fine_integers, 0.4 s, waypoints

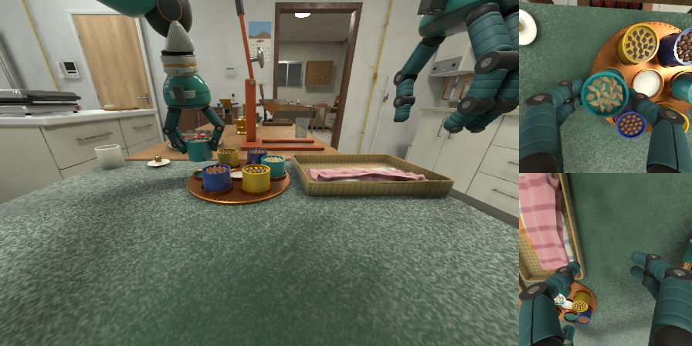R 424 -217 168, 0 0 -100, -100 -1 0, 71, tips 0 -45 145, 12 44 146, -12 44 147. L 596 141 88, 23 -1 -97, -1 -100 1, 50, tips 0 34 145, 12 -33 147, -12 -33 146. Base. Head 0 22. Camera 190 0 181, 93 0 -38, 0 -100 0
42397,-21732,16783,22270,-22158,91,7133,0,-4480,14540,1152,4361,14636,-1151,4365,14652,59631,14125,8775,31115,-119,3661,5044,0,3429,14528,1152,-3335,14654,-1151,-3315,14631,0,0,0,-16,3848

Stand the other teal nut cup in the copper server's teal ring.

42390,-21713,16794,22273,-22161,89,7187,0,-4509,14541,1151,4395,14637,-1151,4400,14653,59536,13242,6929,31092,-130,3669,3545,0,2067,14230,1151,-2185,14446,-1152,-2164,14425,1,-6,0,2,3825
